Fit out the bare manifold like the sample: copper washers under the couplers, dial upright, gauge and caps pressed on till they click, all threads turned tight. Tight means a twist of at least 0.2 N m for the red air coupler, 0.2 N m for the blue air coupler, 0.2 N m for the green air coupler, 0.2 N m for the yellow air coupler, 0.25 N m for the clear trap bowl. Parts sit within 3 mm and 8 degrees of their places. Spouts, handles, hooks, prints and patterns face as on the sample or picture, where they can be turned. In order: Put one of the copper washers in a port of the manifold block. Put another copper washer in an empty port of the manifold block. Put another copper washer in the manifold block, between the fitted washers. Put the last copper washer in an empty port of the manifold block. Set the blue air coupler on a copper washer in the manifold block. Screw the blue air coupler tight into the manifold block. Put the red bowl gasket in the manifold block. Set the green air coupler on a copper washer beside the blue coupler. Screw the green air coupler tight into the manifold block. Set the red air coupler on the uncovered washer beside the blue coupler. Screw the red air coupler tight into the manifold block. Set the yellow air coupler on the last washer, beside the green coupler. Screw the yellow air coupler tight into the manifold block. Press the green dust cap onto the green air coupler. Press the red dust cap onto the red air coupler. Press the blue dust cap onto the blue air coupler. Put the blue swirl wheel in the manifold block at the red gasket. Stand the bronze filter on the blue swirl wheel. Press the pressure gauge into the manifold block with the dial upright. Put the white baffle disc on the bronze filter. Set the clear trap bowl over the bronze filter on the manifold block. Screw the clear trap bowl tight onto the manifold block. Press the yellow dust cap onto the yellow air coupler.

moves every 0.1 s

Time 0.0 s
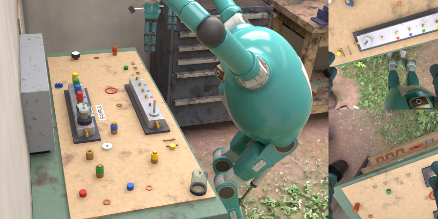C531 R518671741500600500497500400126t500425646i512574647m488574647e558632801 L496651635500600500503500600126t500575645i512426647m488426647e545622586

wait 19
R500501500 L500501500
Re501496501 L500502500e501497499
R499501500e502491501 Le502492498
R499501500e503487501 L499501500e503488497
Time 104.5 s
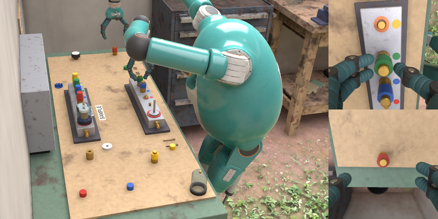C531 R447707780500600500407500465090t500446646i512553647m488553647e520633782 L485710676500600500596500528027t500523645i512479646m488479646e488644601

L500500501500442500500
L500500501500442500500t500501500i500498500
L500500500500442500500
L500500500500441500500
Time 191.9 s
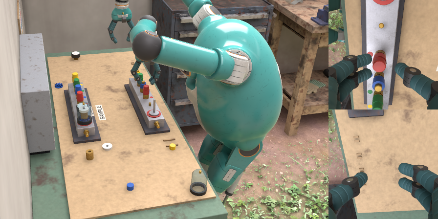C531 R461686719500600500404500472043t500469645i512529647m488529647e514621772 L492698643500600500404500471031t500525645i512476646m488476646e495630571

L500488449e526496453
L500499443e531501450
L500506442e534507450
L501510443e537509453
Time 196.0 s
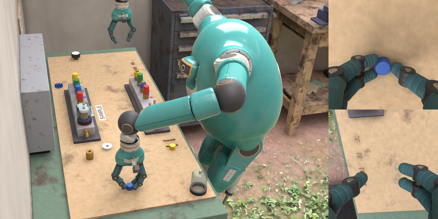C531 R461686719500600500404500472043t500469645i512529647m488529647e514621772 L486729522500600500404500471017t500519646i512485647m488485647e555641518

Lt500495498i500504498m500502499
Lt500492497i500506498m500502498
Lt500493498
Lm500504498
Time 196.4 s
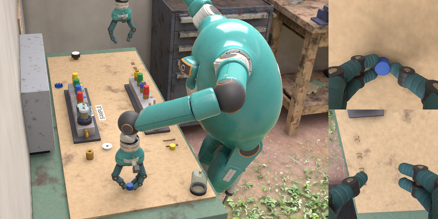C531 R461686719500600500404500472043t500469645i512529647m488529647e514621772 L486729522500600500404500471015t500517645i512486646m488485646e555641518

Lm500504499
hold
hold
L500492502
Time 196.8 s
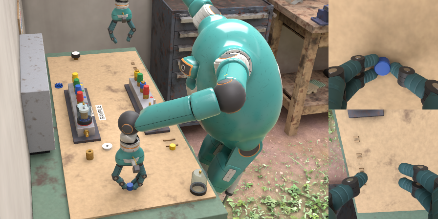C531 R461686719500600500404500472043t500469645i512529647m488529647e514621772 L486729522500600500404500471015t500517645i512486646m488485646e555641518

L500484508
L500481524
L499482540
L498484551
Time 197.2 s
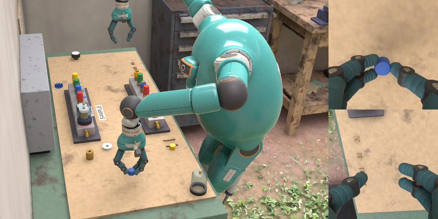C531 R461686719500600500404500472043t500469645i512529647m488529647e514621772 L486721535500600500404500471015t500517645i512486646m488485646e556640518

L498485556
L498486557
L498487558
L499488558
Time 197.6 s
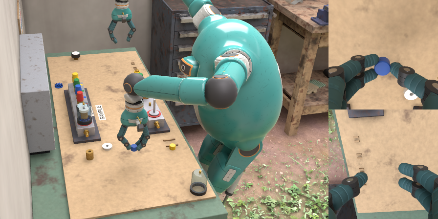C531 R461686719500600500404500472043t500469645i512529647m488529647e514621772 L486715560500600500404500471015t500517645i512486646m488485646e549639519

L498489558e468496508
L498488559e462495513
L498488558e459497516
L499489557e457498520
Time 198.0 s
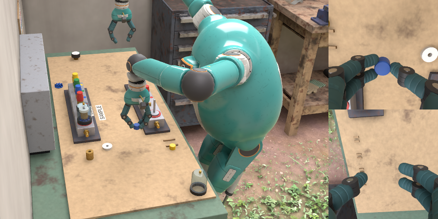C531 R461686719500600500404500472043t500469645i512529647m488529647e514621772 L487710586500600500404500471015t500517645i512486646m488485646e533638525

L498488558e455495526
L498487558500500500500e455493530
L498488558e455493536
L498489558e458494538
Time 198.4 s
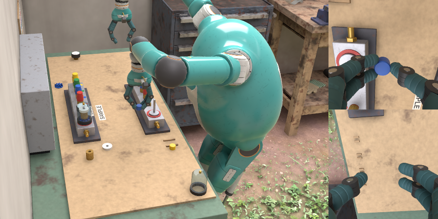C531 R461686719500600500404500472043t500469645i512529647m488529647e514621772 L487705611500600499404500471015t500517645i512486646m488485646e514635539

L497488558e461492544
L498489557e465492546
L498489558e469492549
L498489559
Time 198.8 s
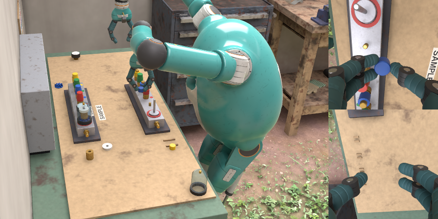C531 R461686719500600500404500472043t500469645i512529647m488529647e514621772 L488700637500600499404500471015t500517645i512486646m488485646e499632560

L498492558
L498496553
L498500547
L499507533
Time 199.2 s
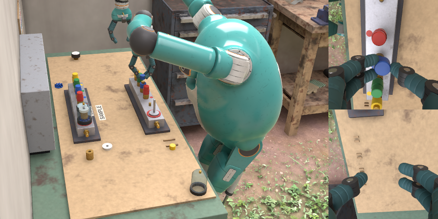C531 R461686719500600500404500472043t500469645i512529647m488529647e514621772 L488699659500600499404500471015t500517645i512486646m488485646e492631583

L499512520
L499509509
L500503503
hold
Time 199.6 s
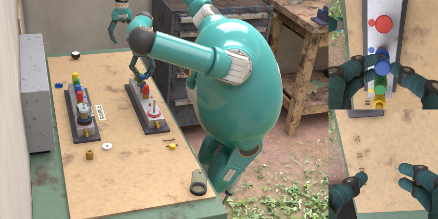C531 R461686719500600500404500472043t500469645i512529647m488529647e514621772 L488702663500600500404500471015t500517645i512486646m488485646e491633589

hold
L501505499
L501510499
L500512500
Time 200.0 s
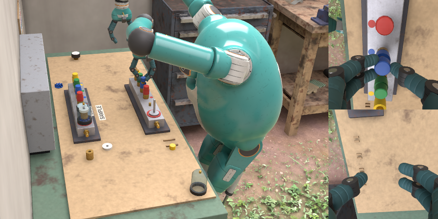C531 R461686719500600500404500472043t500469645i512529647m488529647e514621772 L488704662500600500404500471015t500517645i512486646m488485646e490634588

L500509501
L500505500
hold
L500500500
hold
Lt500491497i500506499m500506498
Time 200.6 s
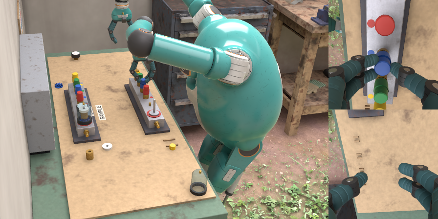C531 R461686719500600500404500472043t500469645i512529647m488529647e514621772 L488706663500600500404500471015t500517645i512486646m488485646e490635589

Lt500482492i500514495m500514495
L500501500t500473485i500522490m500521490
L500503500t500471484i500524489m500523489
L500506500t500471484m500523489
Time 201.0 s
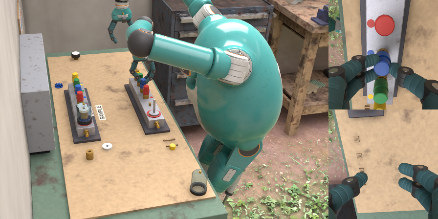C531 R461686719500600500404500472043t500469645i512529647m488529647e514621772 L488707663500600500404500471011t500515644i512487647m488486646e490635589

L500508500t500470482i500526487m500524488
L500511500t500467479i500529485m500527486
L500513500t500464476i500531483m500530484
L501514500t500463475i500533482m500530484
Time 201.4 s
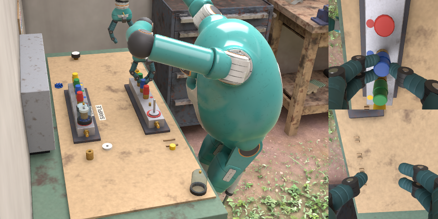C531 R461686719500600500404500472043t500469645i512529647m488529647e514620772 L488707662500600501404500471010t500515644i512487646m488487645e490636589

L501515500
Lt500463475
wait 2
L501510500
L501505500
L501501500
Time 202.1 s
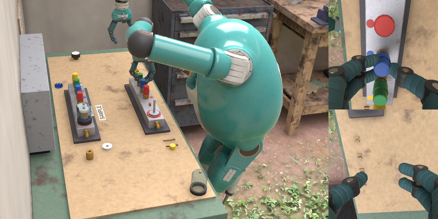C531 R461687719500600500404500472043t500469645i512529647m488529647e514621772 L488707662500600500404500471010t500515644i512487646m488487645e490636588

L501498501
L501498501
hold
hold
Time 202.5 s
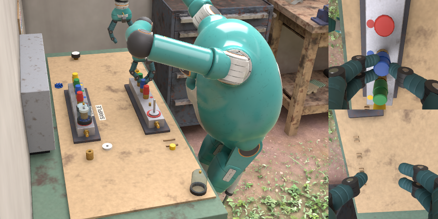C531 R461686719500600500404500472043t500469645i512529647m488529647e514621772 L488707662500600500404500471010t500515644i512487646m488487645e490636589

hold
Lt500470483i500526487m500524489
Lt500489496i500509497m500509497
Lt500501500i500499500m500499500
Lt500502500i500498500m500498500
Lt500502499i500497500m500497500
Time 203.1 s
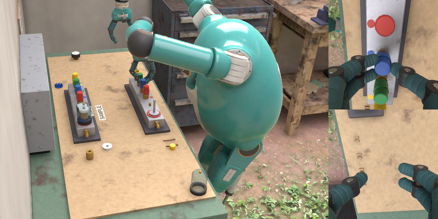C531 R461686719500600500404500472043t500469645i512529647m488529647e514621772 L488707663500600500404500471016t500518645i512486647m488485646e490635589

Lt500502499i500496500m500496500
Lt500505500i500492500m500493500
Lt500506501
Lt500504501i500496500
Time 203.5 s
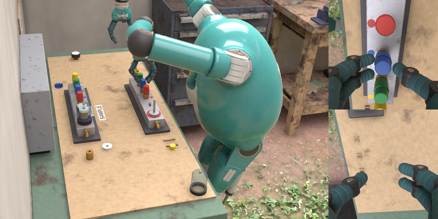C531 R461686719500600500404500472043t500469645i512529647m488529647e514621772 L489706663500600500404500471026t500523645i512479647m488479646e490635589

Lt500501501m500498501
hold
hold
L500498499t500503500i500497500m500497500
L500490498t500503500
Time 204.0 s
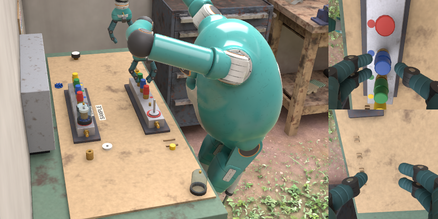C531 R461686719500600500404500472043t500469645i512529647m488529647e514621772 L489706662500600500404500471032t500525645i512477647m488476647e490635589

L499481494
L496478478
L493478460
L491481450e518489453
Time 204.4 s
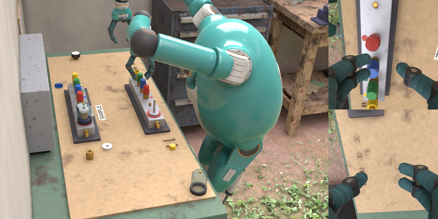C531 R461686719500600500404500472043t500469645i512529647m488529647e514621772 L486696651500600500404500471035t500527645i512475647m488474647e493631579

L490483446
L491484445
L491486446
L490487445
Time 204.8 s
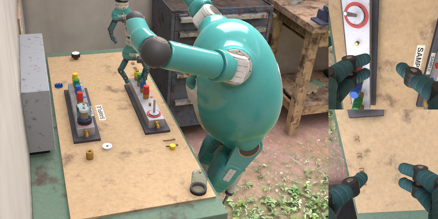C531 R461686719500600500404500472043t500469645i512529647m488529647e514621772 L480690627500600501404500471035t500527645i512475647m488474647e502629558

L490487445
L490489446
L491492450
L493498461
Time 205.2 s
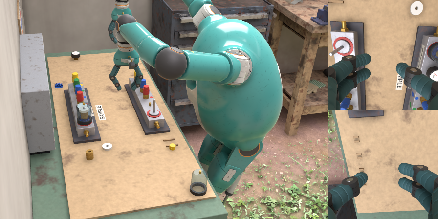C531 R461686719500600500404500472043t500469645i512529647m488529647e514621772 L475685604500600500404500471035t500527645i512475647m488474647e514630542

L495503474
L497503487
hold
hold
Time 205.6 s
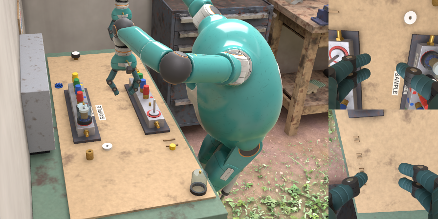C531 R461686719500600500404500472043t500469645i512529647m488529647e514621772 L474686599500600500404500471035t500527645i512475647m488474647e517631538

hold
hold
hold
B500496506
B500489515
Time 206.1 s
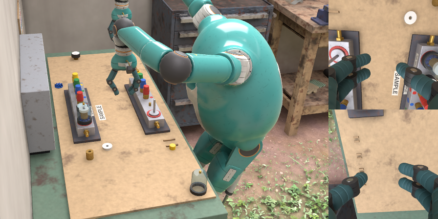C531 R461686718500600500404500471043t500469645i512529647m488529647e513621772 L474686599500600500404500471035t500527645i512475647m488474647e518631539

B500482526
B500476535
B500471542
B501468546
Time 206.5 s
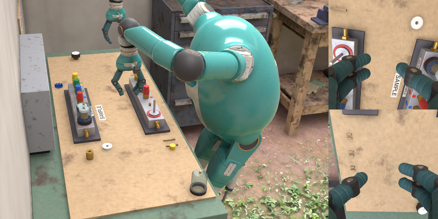C531 R454686717500600500408500462043t500469645i512529647m488529647e501621775 L479686599500600500408500461035t500527645i512475647m488474647e528631543

B501467547
B501468546
B501471542
B501476535
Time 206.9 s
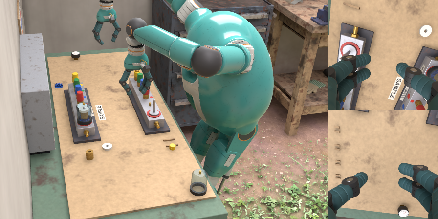C531 R444686714500600500414500450043t500469645i512529647m488529647e483621778 L485686601500600500414500449035t500527645i512475647m488474647e542631552

B500482527
B500489517
hold
hold
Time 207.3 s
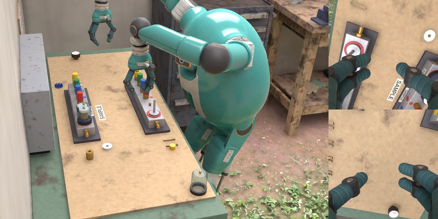C531 R440686712500600500417500445043t500469645i512529647m488529647e475621778 L488686602500600500417500444035t500527645i512475647m488474647e547631555

R499501498500498500500 L501500497 B500500500
R492506495500489500500 L504495493500501500500
R482512491500477500500 L507490486500503500500
R473518484500465501500 L513491472500507500500
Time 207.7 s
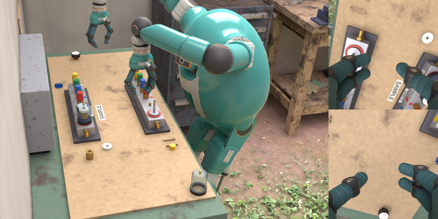C531 R437689710500600500427500431043t500469645i512529647m488529647e473621775 L489684598500600500416500446035t500527645i512475647m488474647e550631554

R468522479500456501500e481507473 L519495459500510500500
R466523478501453501500e480509469 L523498453500511500500
R464523479501452501500e480513468 L524499452500512500500e523503494
R464525480500451501500e480518468 L523503454500512499500e537503494
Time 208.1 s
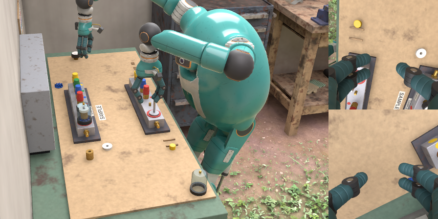C531 R422699701500600500487500401043t500469645i512529647m488529647e463626762 L498683579501600500408501460035t500527645i512475647m488474647e566633549

R464523479500451501500e483520469 L520504458500511501500
R464524479500451501500e484523467 L516507469500507501500
R466528479501452501500e485526465 L510511481500504499500
R465527479500452501500e487527463 L503507491
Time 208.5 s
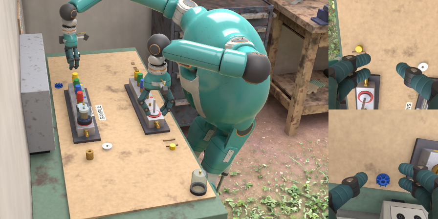C531 R406710693499600500555500417043t500469645i512529647m488529647e455636748 L504686564500600500404500471035t500527645i512475647m488474647e577634548

R467526480500454501500e491528464
R475524486500464501500
R484519491500478501500
R491511495500489501500
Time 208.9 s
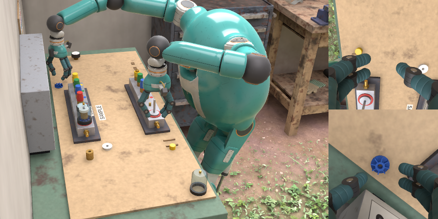C531 R395720687499600499590500456043t500469645i512529647m488529647e451647735 L504686564500600500404500471035t500527645i512475647m488474647e577634548

hold
R500500500500500501500
hold
hold
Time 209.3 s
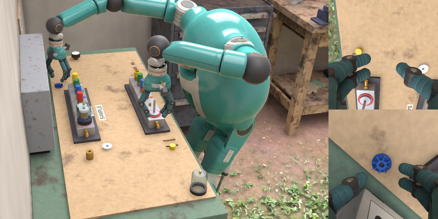C531 R394721687499600499591501459043t500469645i512529647m488529647e451648734 L504686564500600500404500471035t500527645i512475647m488474647e577634548

R499510502500499500500
R498521504
R499524503500499500500
R499518501 L500500500
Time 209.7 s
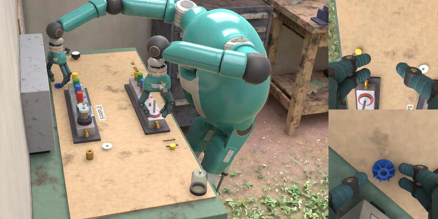C531 R394728688499600500592501460043t500469645i512529647m488529647e451652734 L504686564500600500404500471035t500527645i512475647m488474647e577634548

R500510500
hold
hold
Rt500504500i500496500m500496500
Rt500505500i500495500m500495500
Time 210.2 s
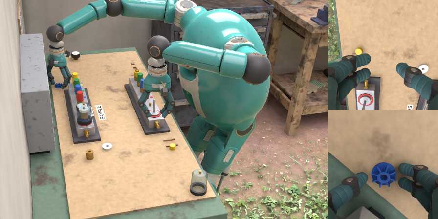C531 R394731688499600499592501460042t500470645i512529647m488529647e451653734 L504686564500600500404500471035t500527645i512475647m488474647e577634548

Rm500495500
Rt500505500i500495500m500495500
Rt500505500i500495500m500495500
Ri500495500m500495500
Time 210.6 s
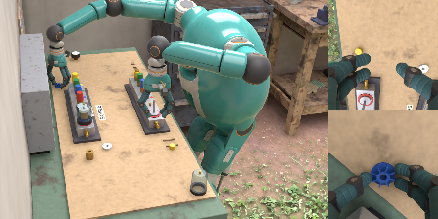C531 R394731688499600499592501460029t500476645i512523646m488523647e451653734 L504686564500600500404500471035t500527645i512475647m488474647e577634548

Rt500502500i500495500m500495500
Ri500499500m500499500
Rt500504499i500499499m500498499
hold
Rt500505499i500498499m500497499
Ri500497500
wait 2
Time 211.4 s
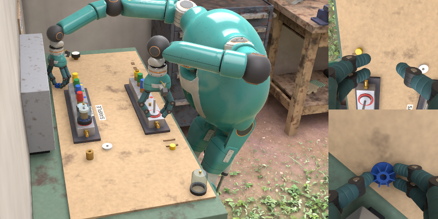C531 R394731688498600499592501460027t500478646i512522647m488521647e451653734 L504686564500600500404500471035t500527645i512475647m488474647e577634548

R500496500
R500490500
R501481499e501486502
R502473499e502482503
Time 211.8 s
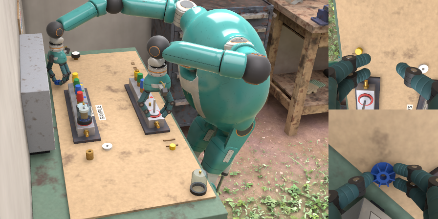C531 R394725688498600499592501460027t500478646i512522647m488521647e451650735 L504686564500600500404500471035t500527645i512475647m488474647e577634548

R507461497500503500500e503477505
R513451492500508500500e506471506
R524451487500517500500e507469507
R533457482500527499500e508470505
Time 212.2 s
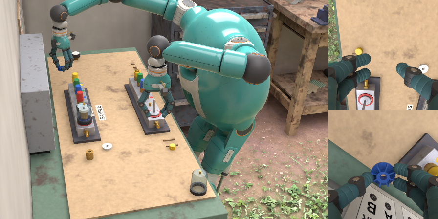C531 R401705683498600499583502444027t500478646i512522647m488521647e453639737 L504686564500600500404500471035t500527645i512475647m488474647e577634548

R541467477500532499500e508473502
R546477473500532499500e509475499
R549486471499532499500e508478495
R551491470499533499500
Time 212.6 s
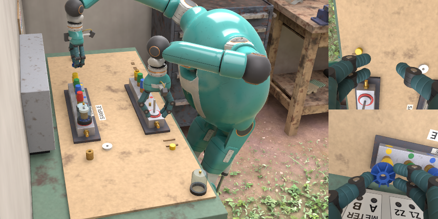C531 R421696670498600500547500412027t500478646i512522647m488521647e457627736 L504686564500600500404500471035t500527645i512475647m488474647e577634548

R552495470500533499500
R552497470500533499500
R551498471499533500500e509484479
R551497470499532500500e512482475
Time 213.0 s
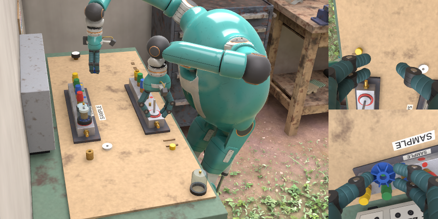C531 R443694656498600500500500400027t500478646i512522647m488521647e460620729 L504687564501600500404501471035t500527645i512475647m488474647e577634548

R552497470499532499500e514482473
R551496470499533499500e516483471
R552498470500533499500e518485467
R552496469499533500500e522483466
